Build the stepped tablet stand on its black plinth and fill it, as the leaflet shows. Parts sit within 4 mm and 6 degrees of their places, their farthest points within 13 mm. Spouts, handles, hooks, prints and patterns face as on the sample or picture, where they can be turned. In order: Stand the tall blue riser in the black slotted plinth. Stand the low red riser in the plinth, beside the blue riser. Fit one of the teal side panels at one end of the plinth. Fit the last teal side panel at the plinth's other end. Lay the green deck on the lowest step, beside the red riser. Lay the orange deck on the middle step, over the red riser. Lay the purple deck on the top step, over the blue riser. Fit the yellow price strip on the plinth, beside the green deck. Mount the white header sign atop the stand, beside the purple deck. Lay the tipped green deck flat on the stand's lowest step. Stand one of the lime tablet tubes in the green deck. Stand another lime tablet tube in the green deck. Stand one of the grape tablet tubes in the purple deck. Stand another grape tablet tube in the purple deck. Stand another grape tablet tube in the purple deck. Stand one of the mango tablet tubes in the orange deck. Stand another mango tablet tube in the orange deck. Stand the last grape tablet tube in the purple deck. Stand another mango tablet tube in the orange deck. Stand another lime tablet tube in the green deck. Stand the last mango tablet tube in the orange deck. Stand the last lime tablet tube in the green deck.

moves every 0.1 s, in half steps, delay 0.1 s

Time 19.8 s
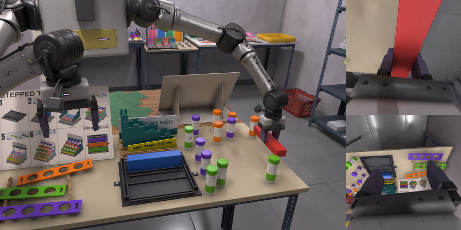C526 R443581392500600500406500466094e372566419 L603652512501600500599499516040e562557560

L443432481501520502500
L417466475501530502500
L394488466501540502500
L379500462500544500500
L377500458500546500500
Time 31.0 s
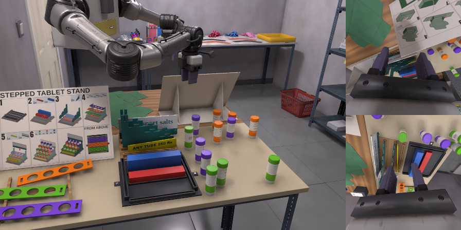C526 R516597527500600500561500421033e460560468 L495593610500600500592500460060e503562690

R452544501500426500500
R454544500500426500500
R454542500500426500500
R454542500498426501500
R453544498498426501500
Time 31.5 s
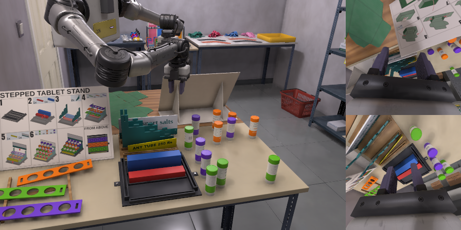C526 R504608528501600500597499477033e453563463 L495593610500600500592500460060e503562690

R454542500501426502500
R452542501501426502500
R452542501500426500500
R452544501500426500500
R453544498500426500500
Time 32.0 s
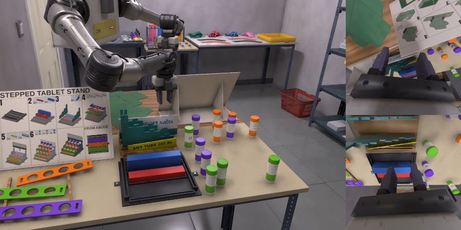C526 R491620528500600500590500544033e447565459 L495593610500600500592500460060e503562690

R454542500500426500500
R454542500500426500500
R452544501500426500500
R452544501500426500500
R454542500500426500500
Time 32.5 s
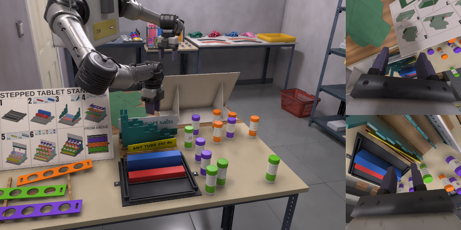C526 R479631528500600500542500591033e442567457 L495593610500600500592500460060e503562690

R456540499500430500500
R460536501500438500500
R471526500500454500500
R483516500500470500500
R493506500500486500500
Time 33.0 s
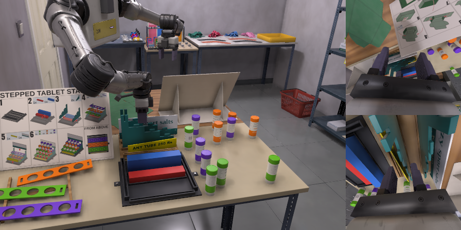C526 R468641528501600500485500599033e440568456 L495593610500600500592500460060e503562690

R497502499
hold
R500500500
R500502500500500500486
R500512500
R500524500
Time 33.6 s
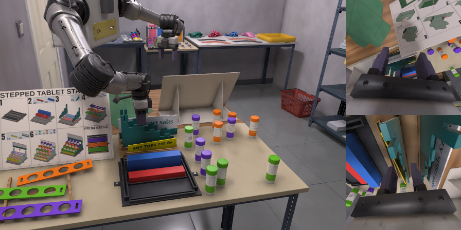C526 R467642528501600500479500598033e440568456 L495593610500600500592500460060e503562690

R500542500
R500556500
R500552500
R500536500498500501481
R502516499
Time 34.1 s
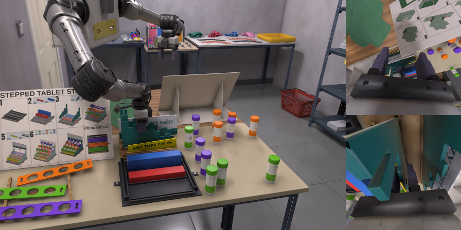C526 R467654528500600500479500598015e439573458 L495593610500600500592500460060e503562690

hold
hold
R500498500
R500486500
R500468500
R502438499
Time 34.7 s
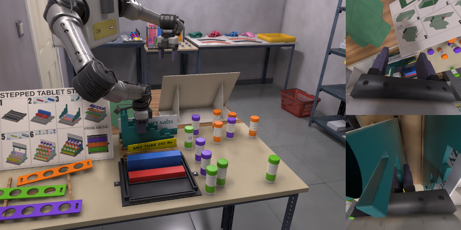C526 R467654528500600499479501598006e440574459 L495593610500600500592500460060e503562690

R503414498500502500500
R513414491500512500500
R525432480501524502500
R542460466501542502500
R560482454500558500500
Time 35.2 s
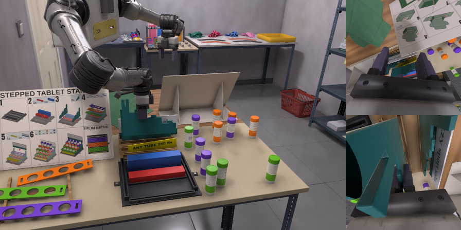C526 R470635526500600499487501599006e439564454 L495593610500600500592500460060e503562690

R570492447499566498500
R575494443499570498500
R576494441500570500500
R574494442500570500500
R575494443499572498500
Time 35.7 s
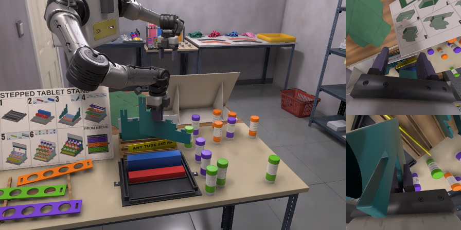C526 R488632512499600500545501589006e438562452 L495593610500600500592500460060e503562690

R575494443499572498500
R575494443499570498500
R572496446499566498500e522496511
R560510454499556498500
R547528463500544500500
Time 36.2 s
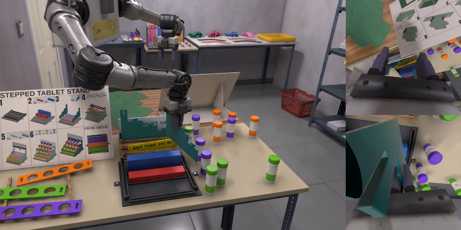C526 R507631497499600500590501544006e442562454 L495593610500600500592500460060e503562690

R529556478500528500500
R513574491499512498500
R502568499499502498500
R498546501
R500520500 L502500499
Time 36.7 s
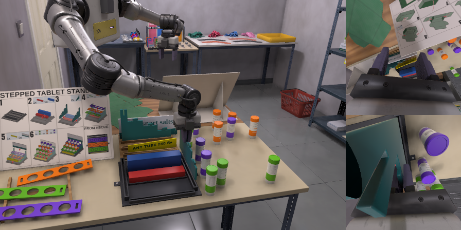C526 R514645491500600500598501522006e445569460 L495593610500600500592500460060e503562690

R500506500500500500500
hold
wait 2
R500502500
R500506500
R500510500
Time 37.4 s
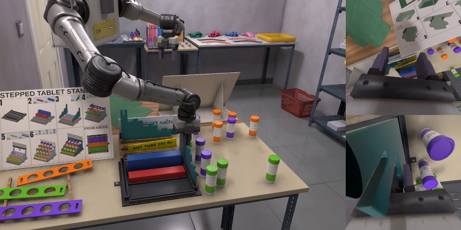C526 R514648492500600500598500522006e446570461 L495593610500600500592500460060e503562690

R500510500
R500510500
R500510500
R500510500
R500510500
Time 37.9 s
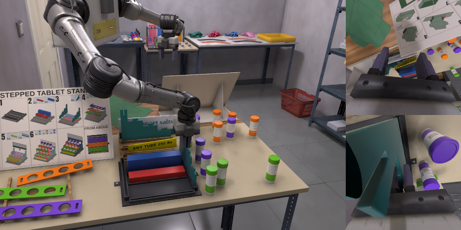C526 R514650491500600500598500522006e446571462 L495593610500600500592500460060e503562690

R500510500
R499512498
R499512498
R499514498502500499500
R499514498
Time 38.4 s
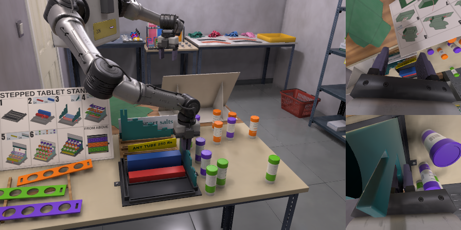C526 R514653492500600499598500522006e446573463 L495593610500600500592500460060e503562690

R499514498
R499514498
R499512498
R499510498
hold
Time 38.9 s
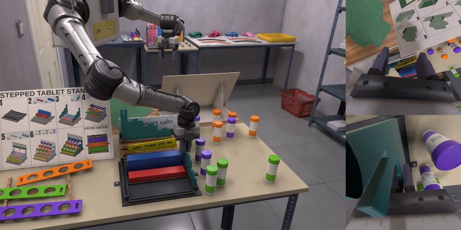C526 R514655491500600500598500522006e446574463 L495593610500600500592500460060e503562690

hold
R500500500500500500500
hold
hold
R501500502
R501500502500500500511
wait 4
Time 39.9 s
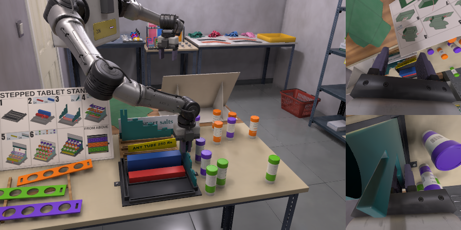C526 R515655492500600500598500522015e446574464 L495593610500600500592500460060e503562690

hold
R499496498
R499486498
R499466498
R499430498
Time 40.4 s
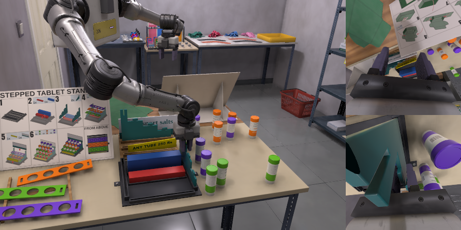C526 R514653492500600500597500522017e446573463 L495593610500600500592500460060e503562690

R497404502500498500515
R490398510500490500500
R477412523500480500500
R461440539500466500500
R445472555498452501500
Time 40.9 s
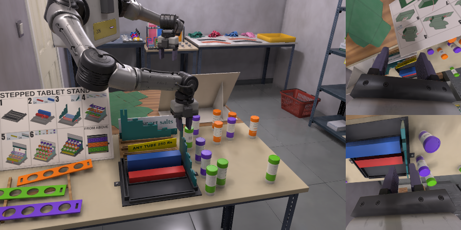C526 R511630495501600500595499532031e443564456 L495593610500600500592500460060e503562690

R431496572498440501500e492492491
R422510580501432502500
R419518583501428502500
R419522583500426500500
R418524585500426500500
